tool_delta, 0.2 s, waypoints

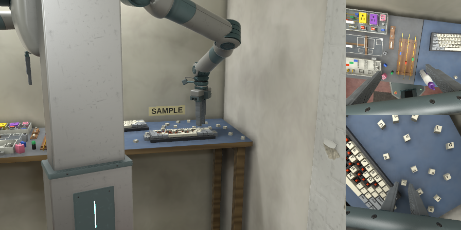R 135 489 1860, 0 100 0, 54 0 84, 28. L -547 261 1703, 0 100 0, 89 0 45, 128. Base. Camera 1334, 0 24 97, 100 0 0

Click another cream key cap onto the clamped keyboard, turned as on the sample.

R500502526500500499500 L500500500500500500500 B500500500
